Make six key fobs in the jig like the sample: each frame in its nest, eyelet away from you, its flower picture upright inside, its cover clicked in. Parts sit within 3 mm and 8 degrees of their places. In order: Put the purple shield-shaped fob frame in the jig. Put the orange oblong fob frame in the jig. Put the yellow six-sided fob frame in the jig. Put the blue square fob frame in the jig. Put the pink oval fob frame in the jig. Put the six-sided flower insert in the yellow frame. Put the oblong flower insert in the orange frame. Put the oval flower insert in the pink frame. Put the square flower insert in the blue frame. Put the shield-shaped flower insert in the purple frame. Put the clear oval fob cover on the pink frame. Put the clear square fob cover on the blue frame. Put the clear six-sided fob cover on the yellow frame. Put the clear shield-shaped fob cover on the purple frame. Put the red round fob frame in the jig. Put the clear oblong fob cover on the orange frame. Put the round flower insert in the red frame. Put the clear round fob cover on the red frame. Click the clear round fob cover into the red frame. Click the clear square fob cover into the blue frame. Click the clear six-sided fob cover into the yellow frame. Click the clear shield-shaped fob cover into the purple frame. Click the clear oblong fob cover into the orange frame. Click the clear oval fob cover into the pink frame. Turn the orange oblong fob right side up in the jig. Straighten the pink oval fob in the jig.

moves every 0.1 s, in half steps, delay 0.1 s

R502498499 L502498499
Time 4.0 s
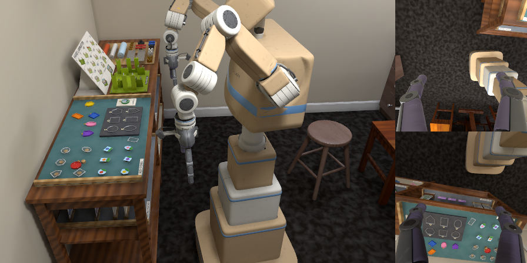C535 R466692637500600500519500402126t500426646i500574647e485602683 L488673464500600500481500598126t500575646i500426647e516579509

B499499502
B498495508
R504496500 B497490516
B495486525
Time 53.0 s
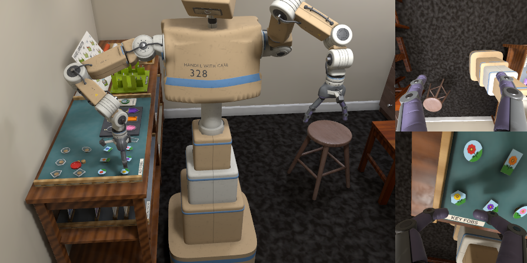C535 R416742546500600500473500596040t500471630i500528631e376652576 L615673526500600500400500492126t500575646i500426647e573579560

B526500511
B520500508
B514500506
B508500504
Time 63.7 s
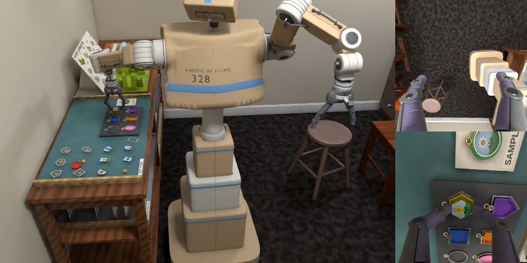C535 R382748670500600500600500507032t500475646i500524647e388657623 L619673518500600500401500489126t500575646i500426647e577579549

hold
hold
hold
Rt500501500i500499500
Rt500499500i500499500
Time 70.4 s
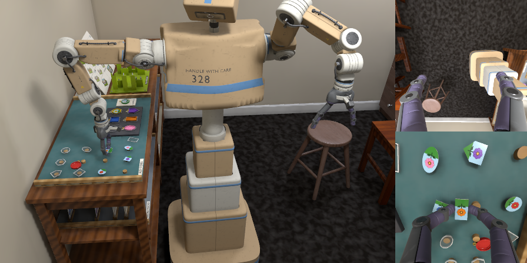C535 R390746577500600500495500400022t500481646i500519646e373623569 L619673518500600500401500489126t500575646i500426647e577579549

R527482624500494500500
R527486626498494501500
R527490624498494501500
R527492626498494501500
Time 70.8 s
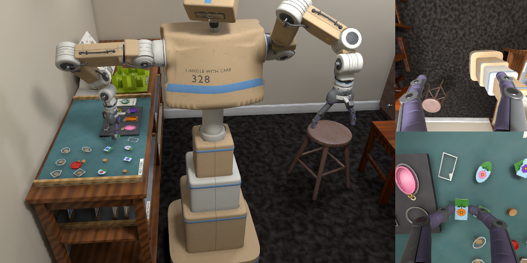C535 R396743604500600501498501400022t500481646i500519646e371630574 L619673518500600500401500489126t500575646i500426647e577579549

R526494622498494501500
R527496624498494501500
R526498617498494501500
R524502605
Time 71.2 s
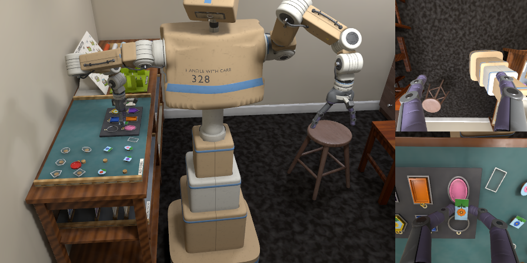C535 R401742630501600500503500400022t500481646i500519646e372646591 L619673518500600500401500489126t500575646i500426647e577579549

R521504591501496502500
R516508573e527534556
R511514551
R509518529
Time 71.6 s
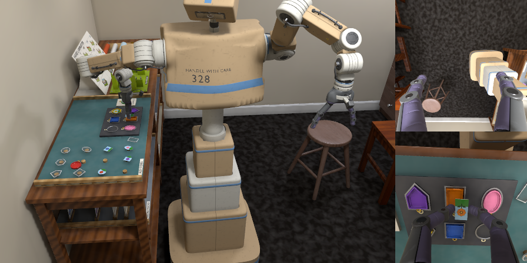C535 R405744648500600500506500400022t500481646i500519646e378655606 L619673518500600500401500489126t500575646i500426647e577579549

R505512513
hold
R501498502500498500500
hold
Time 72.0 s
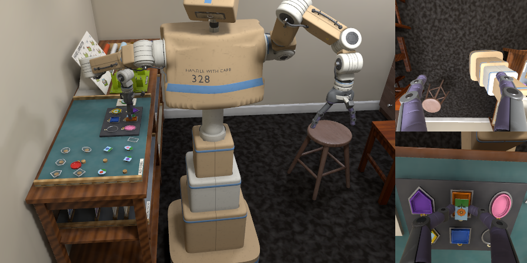C535 R406746650500600500506500400022t500481646i500519646e380657609 L619673518500600500401500489126t500575646i500426647e577579549

hold
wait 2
R500498500
hold
R502498499
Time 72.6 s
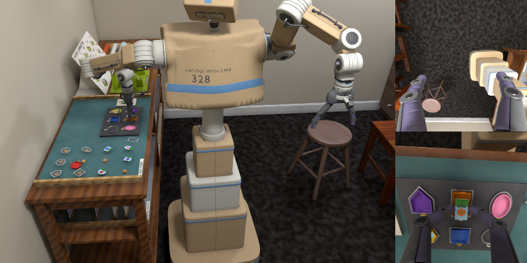C535 R405746650500600500506500400022t500481646i500519646e380657609 L619673518500600500401500489126t500575646i500426647e577579549

hold
hold
hold
R502502504
R503508505
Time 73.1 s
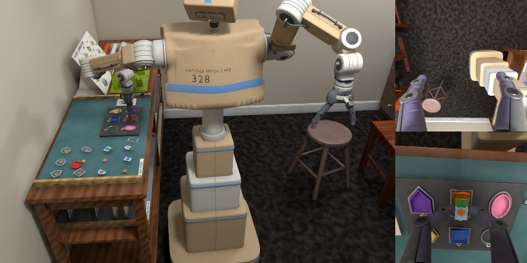C535 R405746650500600500506500400022t500481646i500519646e380657609 L619673518500600500401500489126t500575646i500426647e577579549

R504508503
hold
hold
R501498502
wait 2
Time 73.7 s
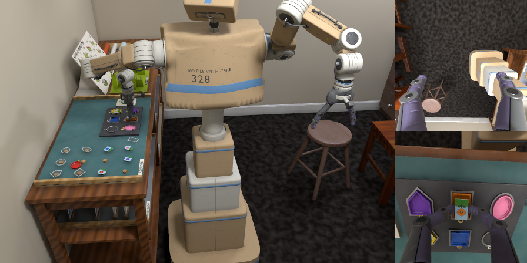C535 R406748650500600500506500400022t500481646i500519646e380658610 L619673518500600500401500489126t500575646i500426647e577579549

R502498504
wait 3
Ri500499500
Rt500499500i500499500
Rt500498500i500502500
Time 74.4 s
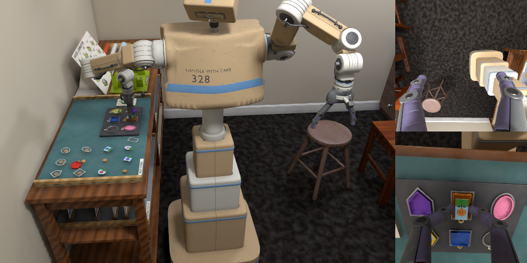C535 R406748650500600500506500400022t500481646i500520647e381658610 L619673518500600500401500489126t500575646i500426647e577579549

Rt500495500i500504500
Rt500493500i500507500
Ri500505500
hold
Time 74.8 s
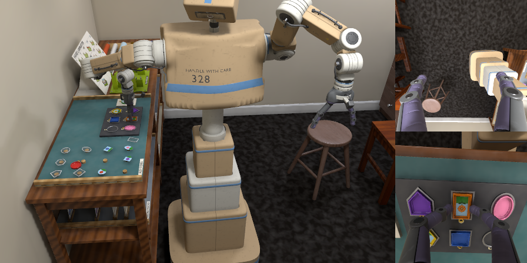C535 R406748650500600500506500400032t500475646i500524647e381658610 L619673518500600500401500489126t500575646i500426647e577579549

hold
R503490496
R502474492498502501500
R505466470500508500500
R507468442500514500500
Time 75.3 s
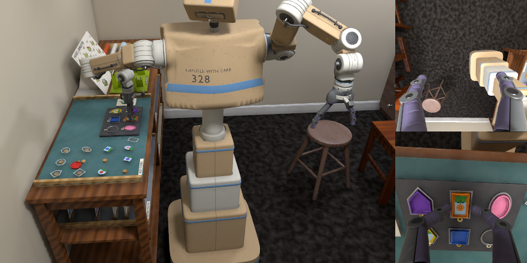C535 R406746649500600500506500400036t500473646i500526647e380657609 L619673518500600500401500489126t500575646i500426647e577579549

R508476409500520500500
R511486385498526501500
R515494374498528501500
R514500370499530498500
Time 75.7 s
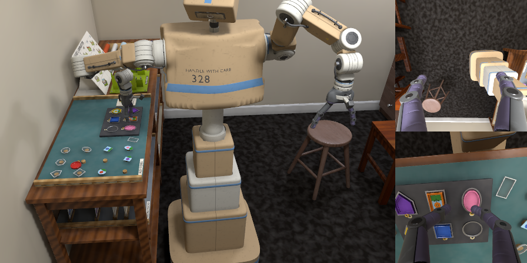C535 R407741631499600500492500400036t500473646i500526647e374650597 L619673518500600500401500489126t500575646i500426647e577579549

R514504373499530498500
R513508380499528498500
R512512396499524498500
R510516413499520498500
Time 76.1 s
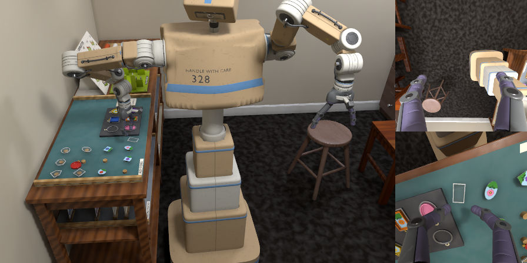C535 R410742604499600500470500405036t500473646i500526647e371641582 L619673518500600500401500489126t500575646i500426647e577579549

R506520435498516501500
R502522465
R501518486500504500500
R503510496
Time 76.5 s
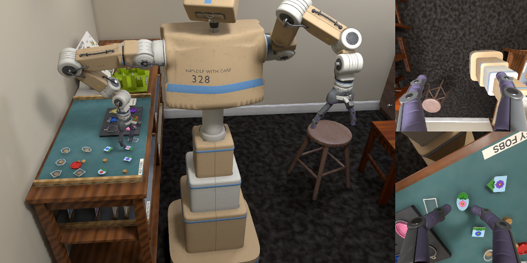C535 R411747589499600499460499408036t500473646i500526647e371637577 L619673518500600500401500489126t500575646i500426647e576579549

hold
hold
hold
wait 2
R503496505
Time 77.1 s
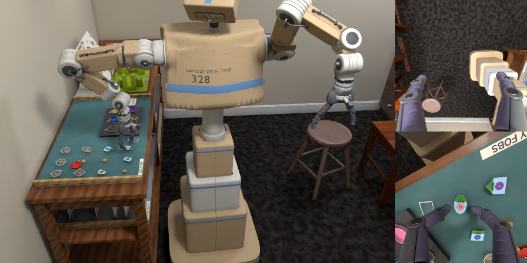C535 R411748588499600500459499409036t500473646i500526647e371638577 L619673518500600500401500489126t500575646i500426647e577579549

hold
hold
hold
R503512501
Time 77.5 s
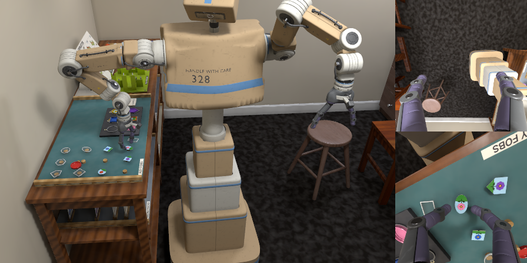C535 R411748589499600500459499409036t500473646i500526647e371638577 L619673518500600500401500489126t500575646i500426647e577579549

R503524501499500498500
R503520501
R502510504
hold
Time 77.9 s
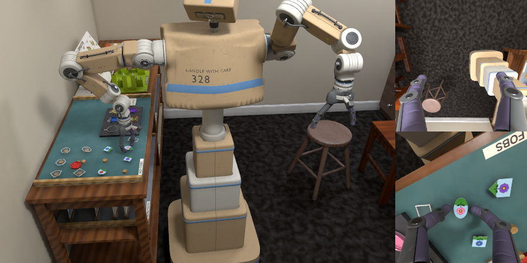C535 R412752588500600499459499409036t500473646i500526647e371641578 L619673518500600500401500489126t500575646i500426647e577579549

hold
R501496502
hold
Rt500505500i500495500
hold
Rt500505500i500495500
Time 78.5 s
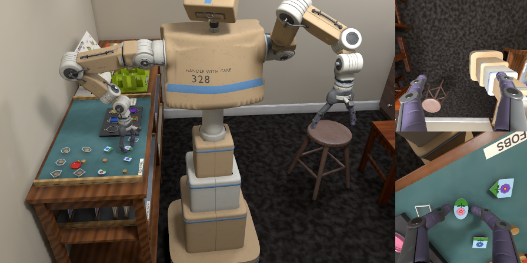C535 R412753588500600499459500409035t500474646i500526647e371642578 L619673518500600500401500489126t500575646i500426647e577579549

Rt500505500i500495500
Rt500505500i500495500
Rt500501500i500499500
R502496504i500498499
R501482506500498500500
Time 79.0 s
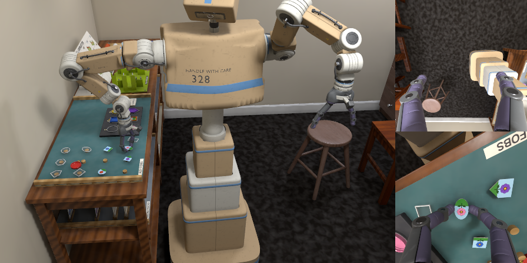C535 R412753588500600499459500409024t500480646i500521647e371642578 L619673518500600500401500489126t500575646i500426647e577579549

R500468513500496500500
R498462535500488500500
R495462559500480500500
R490468587500472500500i500499500
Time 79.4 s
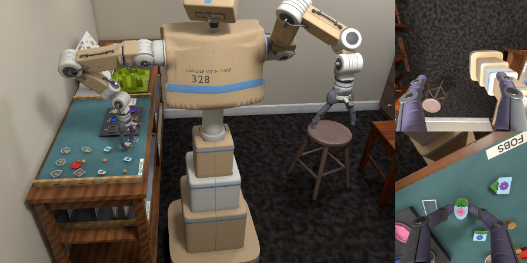C535 R411748592500600500463500407025t500479646i500520647e371639578 L619673518500600500401500489126t500575646i500426647e577579549

R486476605498464501500
R485484608498462501500
R487492600499464503500
R491500589499470503500t500502499i500498499
